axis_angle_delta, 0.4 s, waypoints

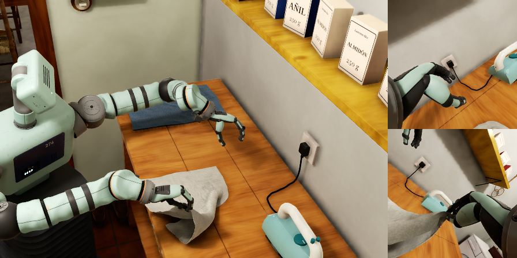R 665 125 1039, 40 35 -85, 62 57 53, 0, tips 13 39 102, 18 48 105, 3 44 103. L 605 422 1077, 42 -4 -91, -58 -78 -23, 47, tips 13 -10 104, 18 -69 105, 4 -69 105. Camera 1198 -520 1924, -50 63 -59, 76 64 4

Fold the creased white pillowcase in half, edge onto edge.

right position: 2.9 -2.4 -7.0; rotation: -0.02 0.09 -1.00 1.8; gripper: 0.1; thumb: 0.2 1.2 -0.5; index: -0.1 -1.1 -0.4; middle: 0.0 -0.1 -0.1
left position: -4.7 1.9 -5.3; rotation: 0.01 0.98 0.22 8.4; gripper: 4.6; thumb: 0.0 0.0 0.0; index: 0.1 -0.1 0.0; middle: 0.0 0.0 0.0
